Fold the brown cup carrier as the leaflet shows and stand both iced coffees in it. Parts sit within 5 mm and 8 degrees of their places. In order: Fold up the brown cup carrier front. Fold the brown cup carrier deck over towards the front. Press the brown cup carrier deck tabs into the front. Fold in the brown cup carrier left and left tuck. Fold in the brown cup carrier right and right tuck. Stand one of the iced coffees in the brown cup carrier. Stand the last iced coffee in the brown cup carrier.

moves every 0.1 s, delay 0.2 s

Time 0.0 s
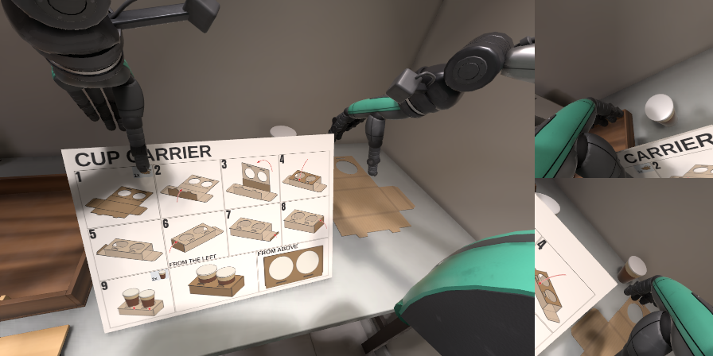C540 R552557349501600501450500586096t515488623i521606624m504606625r487607622l472604602e617498263 L460546327500600500551500414096t515512623i521394624m504394625r487393622l472396602e408516251 E469531

hold
R500497499 L500497499
R500491499e505500501 L501491499e502504502
R500483499e509496503 L501482499501500500500e505503502
R501476499501500500500e510490504 L501475499e507497501
R501473499e508486504 L500472499e508492500
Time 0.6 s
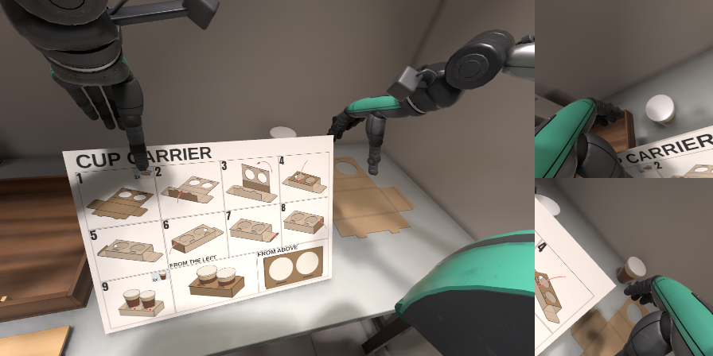C539 R551556350501600501450500586096t515488623i521606624m504606625r487607622l472604602e618500265 L460545328501600501551500414096t515512623i521394624m504394625r487393622l472396602e408519253 E469531

R500473499e506485504 L500474499e508491500
R499477500e505485504 L500477500e507489499
R499481500e505485503 L500481501e506488498
R500481500e504484503 L500481500e506488498
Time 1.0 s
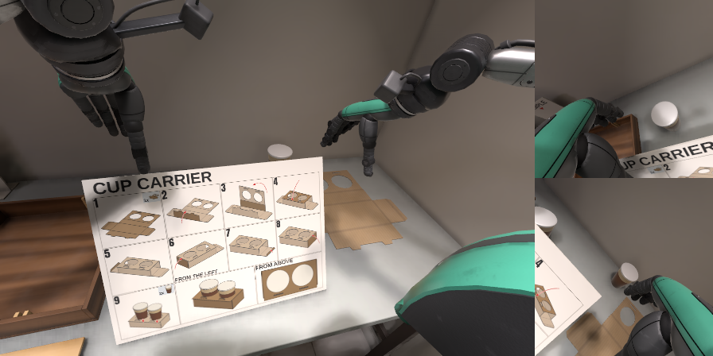C537 R548556354501600501450499586096t515488623i521606624m504606625r487607622l472604602e619505271 L457545332501600501551501414096t515512623i521394624m504394625r487393622l472396602e409526257 E469531

R501479500e504484503 L500480500e506488498
R500478500e504484504 L500479500e506487498
R499479500e504483504 L500479500e506487498
R499480500e503482504 L500480500e506487498
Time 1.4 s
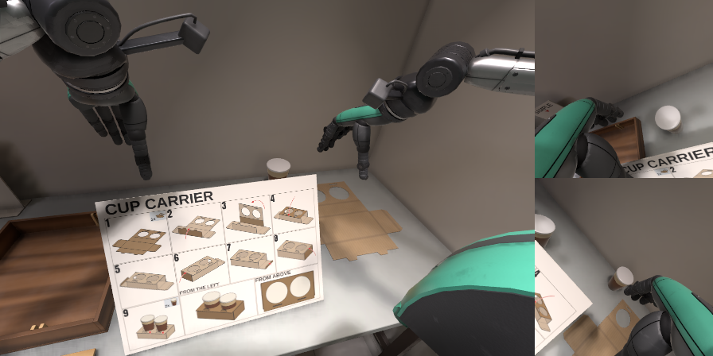C535 R546558358500600501449499586096t515488623i521606624m504606625r487607622l472604602e618508276 L455547335500600501552501414096t515512623i521394624m504394625r487393622l472396602e409531259 E469531

R500480500e503482504 L499480500e507488499
R500478501e503482504 L499479501e508489499
R500481501e502481504 L499481501e508490499
R499487500499500500500e501483504 L500487501e508495500
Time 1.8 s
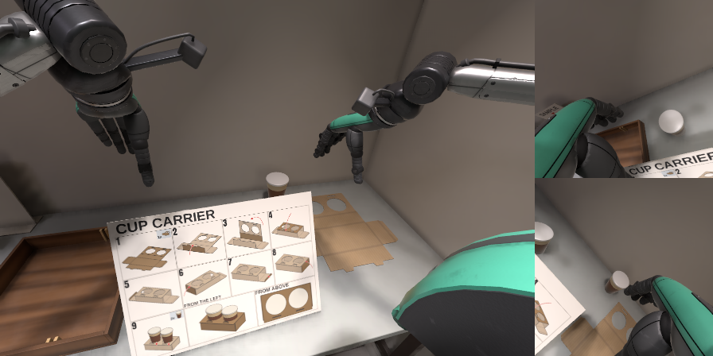C533 R544560361501600501449499586096t515488623i521606624m504606625r487607622l472604602e618512281 L453549338500600501552501414096t515512623i521394624m504394625r487393622l472396602e410536261 E469531

R499494500 Le507504501
R499499500 L499500500499500500500
L499500500
L500499500500500500500
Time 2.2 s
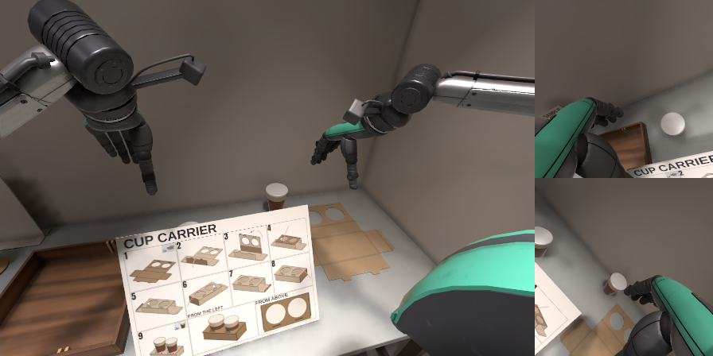C533 R543563363500600500449500586096t515488623i521606624m504606625r487607622l472604602e617513284 L451552340500600500552500414096t515512623i521394624m504394625r487393622l472396602e412543263 E469531

hold
hold
hold
R498498501500498500500
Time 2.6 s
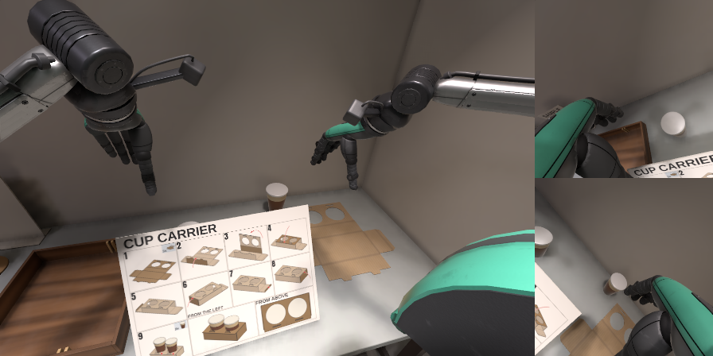C533 R543563363500600500449500586096t515488623i521606624m504606625r487607622l472604602e617513283 L452552340500600500552500414096t515512623i521394624m504394625r487393622l472396602e412542263 E469531

R494498504500496499500
R489498507500494499500e498516517
R485498510499492500500e496522524
R481498512498489500500e494527529
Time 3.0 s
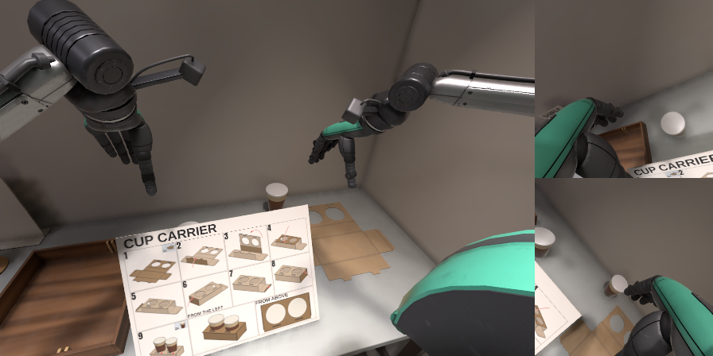C533 R541562364501600500445500584096t515488623i521606624m504606625r487607622l472604602e617516287 L452552340500600501552500414096t515512623i521394624m504394625r487393622l472396602e412542263 E469531

R478498512498487501500e490529532
R475499511497486502500
R474500511496485503500
R474502509496484503500 L500499500
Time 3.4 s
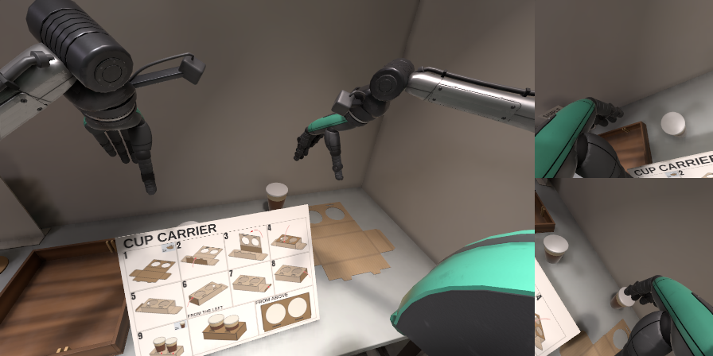C533 R532561369500600497432502573096t515488623i521606624m504606625r487607622l472604602e613528299 L452551340500600500552500414096t515512623i521394624m504394625r487393622l472396602e412542263 E469531

R474503507496484504500e475538530
R476504504495485505500e473538526
R478506502494486505500e473536521
R482506501495488505500e475529516
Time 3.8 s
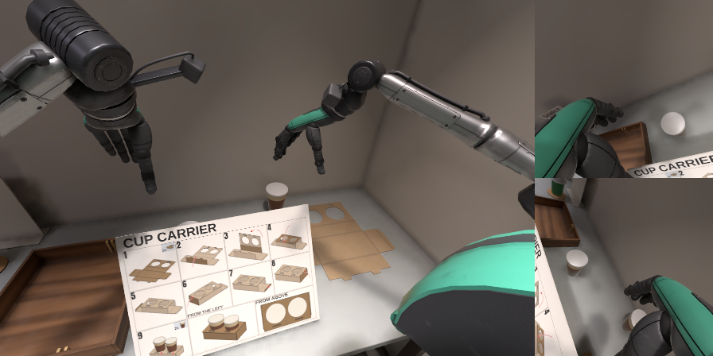C533 R522563371496599489417502556096t515488623i521606624m504606625r487607622l472604602e603544312 L452551340500600500552500414096t515512623i521394624m504394625r487393622l472396602e412542263 E469531

R485506500496490504500e479522512
R489505499497493503500e484517508
R493502499498496502500e491510504
hold
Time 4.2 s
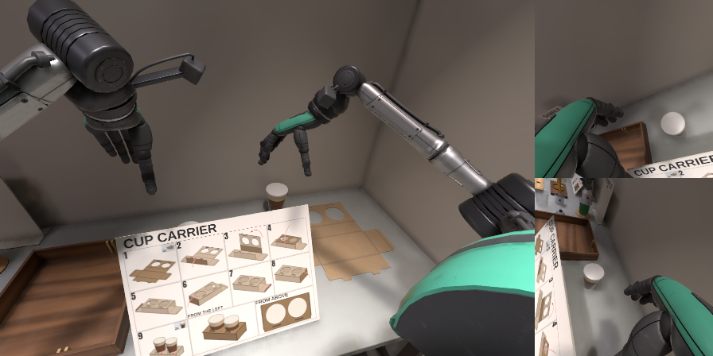C533 R516566371492598482410500544096t515488623i521606624m504606625r487607622l472604602e594554317 L452551340500600500552500414096t515512623i521394624m504394625r487393622l472396602e412542263 E469531

hold
hold
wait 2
Re493511501
Re484523502
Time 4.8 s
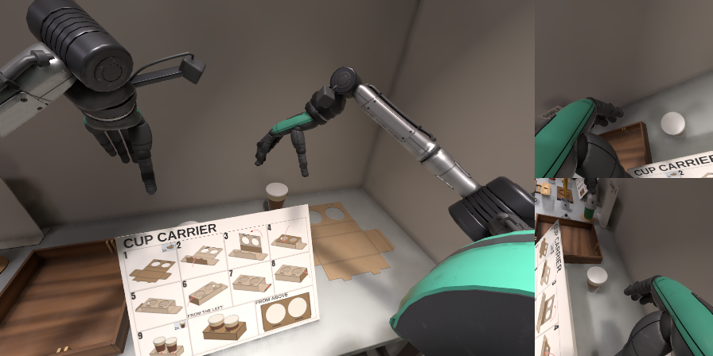C533 R515566371491598481409500542096t515488623i521606624m504606625r487607622l472604602e593555318 L452551340500600500552500414096t515512623i521394624m504394625r487393622l472396602e412542263 E469531

R499499499500499500500e477529503
Re474528503
R499499500e471527503
R499499500e469526503
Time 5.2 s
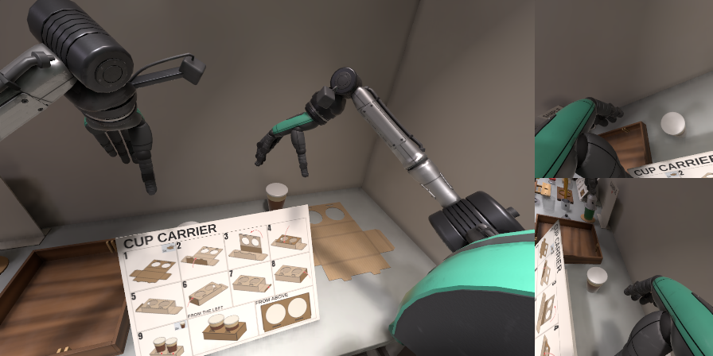C533 R515566371491598481409500542096t515488623i521606624m504606625r487607622l472604602e586565319 L452552340500600500552500414096t515512623i521394624m504394625r487393622l472396602e412542263 E469531

R499499500501500499500e467523502
Re474516501
hold
R500499499500500500500
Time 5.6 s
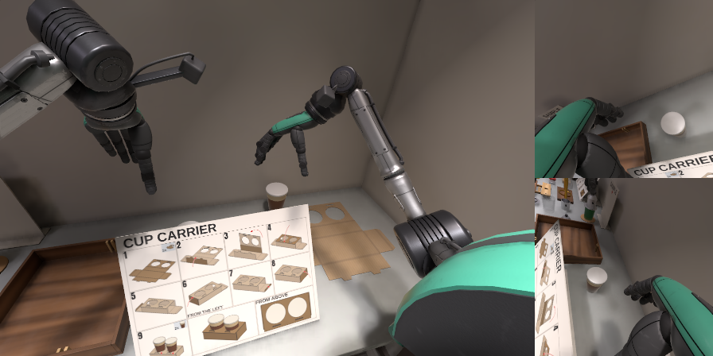C533 R515566371491598481409500542096t515488623i521606624m504606625r487607622l472604602e576573319 L452551340500600500552500414096t515512623i521394624m504394625r487393622l472396602e412542263 E469531

hold
hold
hold
B500498499
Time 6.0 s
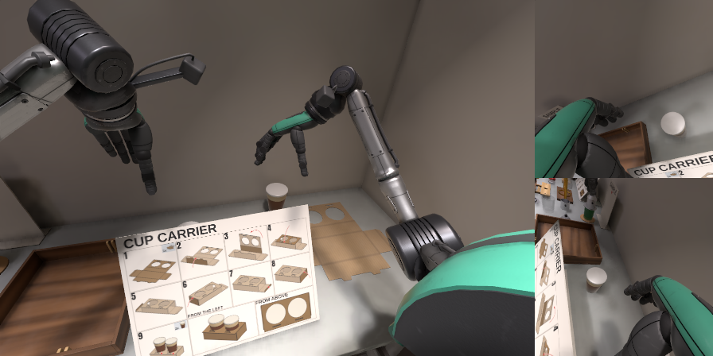C533 R515566371491598481409500542096t515488623i521606624m504606625r487607622l472604602e573575319 L452551340500600500552500414096t515512623i521394624m504394625r487393622l472396602e412542263 E469531

B500492497
B501481494
B501470490
B502460486
R505502504 B501452483
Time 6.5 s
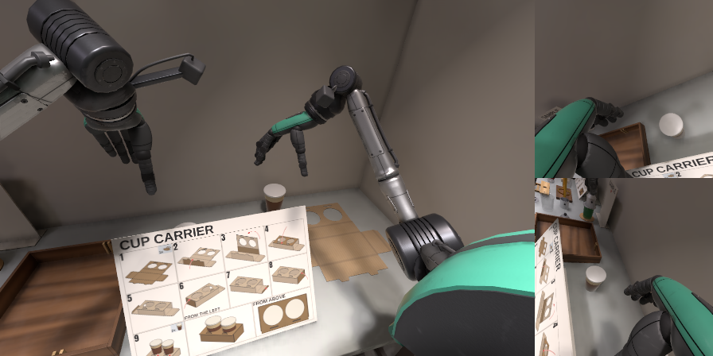C532 R515566371492598482409500542096t515488623i521606624m504606625r487607622l472604602e577575321 L452551340501600501552500414096t515512623i521394624m504394625r487393622l472396602e415542265 E469531

B502447482
B501445481
B502446481
B501450483
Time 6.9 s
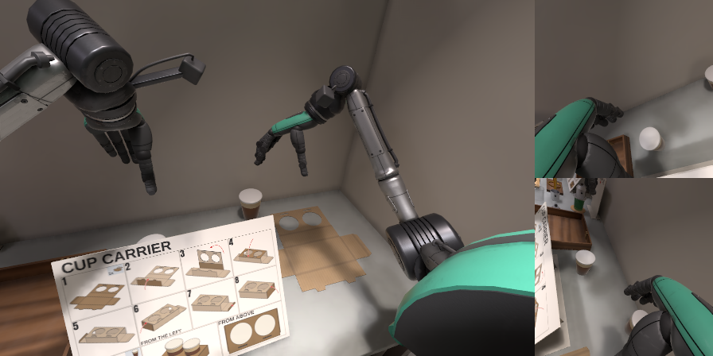C533 R515566371491598481409500542096t515488623i521606624m504606625r487607622l472604602e576574320 L452551340500600500552500414096t515512623i521394624m504394625r487393622l472396602e414542265 E469531

B502456485
B501465488
B501475491
B500487495
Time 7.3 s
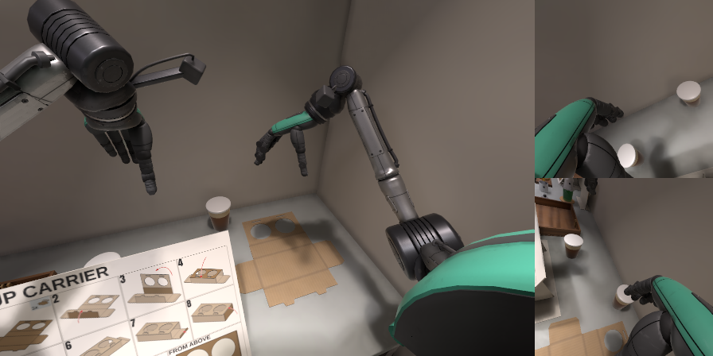C533 R515566371491598481409500542096t515488623i521606624m504606625r487607622l472604602e574574319 L452551340500600500552500414096t515512623i521394624m504394625r487393622l472396602e412542264 E469531

hold
hold
hold
hold
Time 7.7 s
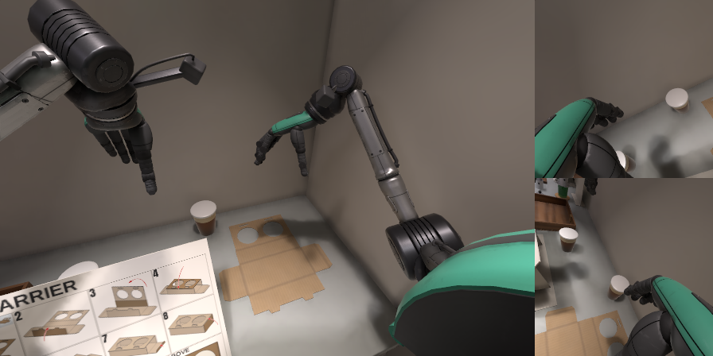C533 R515566371491598481409500542096t515488623i521606624m504606625r487607622l472604602e573574319 L452551340500600500552500414096t515512623i521394624m504394625r487393622l472396602e412542263 E469531

hold
hold
hold
hold
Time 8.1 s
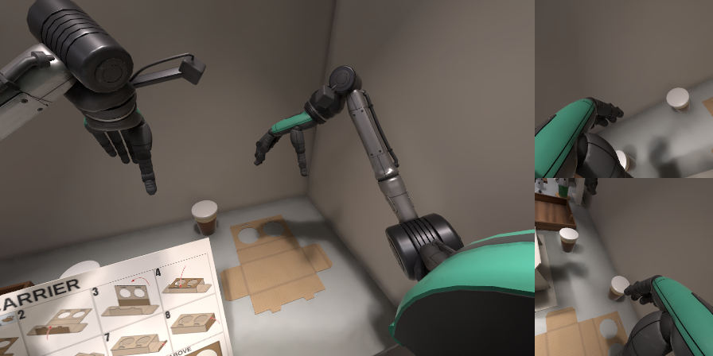C533 R515566371491598481409500542096t515488623i521606624m504606625r487607622l472604602e573574319 L452551340500600500552500414096t515512623i521394624m504394625r487393622l472396602e412542263 E469531

E499504
E495524
E488553
E482578
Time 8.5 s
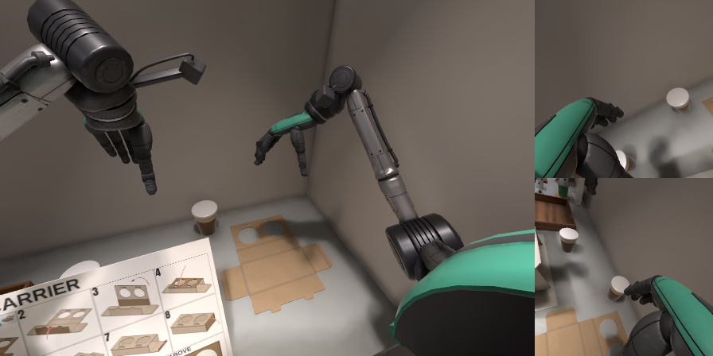C533 R515566371491598481409500542096t515488623i521606624m504606625r487607622l472604602e573574320 L451551340500600500552500414096t515512623i521394624m504394625r487393622l472396602e412542263 E469532

E481585
E485568
hold
hold
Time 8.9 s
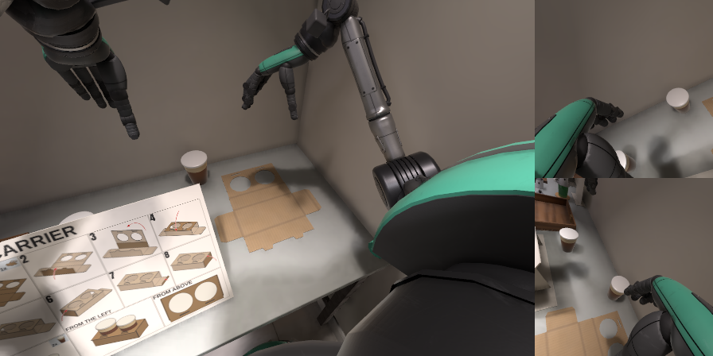C549 R506562375492598481407500537096t515488623i521606624m504606625r487607622l472604602e567570327 L445547340500600500557500418096t515512623i521394624m504394625r487393622l472396602e410537261 E465548

hold
hold
hold
hold
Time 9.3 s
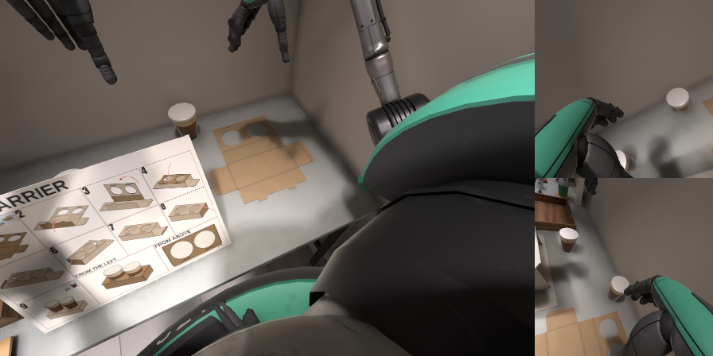C555 R503560377493598480406500535096t515488623i521606624m504606625r487607622l472604602e565569330 L443546341500600500559500419096t515512623i521394624m504394625r487393622l472396602e409536260 E464554

hold
Rm500498500
Ri498500500m500481499r500489501l500498501
Ri496500500m500456485r500458494l502476507
Ri495500500m502446462r502437467l506446496
Rm502460457r503451448l507440468
Ri498500500m502484470l505463455
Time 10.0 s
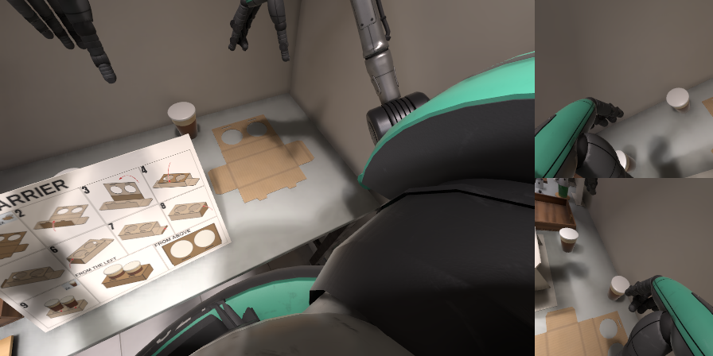C555 R503560377493598480406500535080t515488623i517606624m504560608r488561612l474575609e565569330 L443546341500600500559500419096t515512623i521394624m504394625r487393622l472396602e409536260 E464554

Rl501490466
Rm500499494l500500486
Rm500500496r500500495l500501494
Rm500500497 Lm500502500
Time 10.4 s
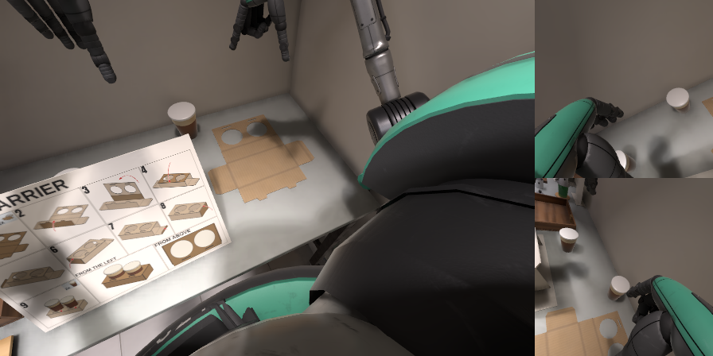C555 R503560377493598480406500535072t515488623i515605624m506544577r490540570l478538563e565569330 L443546341500600500559500419096t515512623i521394624m504394625r487393622l472396602e409536260 E464554

Rr500500498 Li498500500m500519499r500511501l500502501
Rr500500499 Li496500500m500544485r500542494l502524507
Li495500500m502554462r502563467l506554496
Lm502540457r503549448l507560468
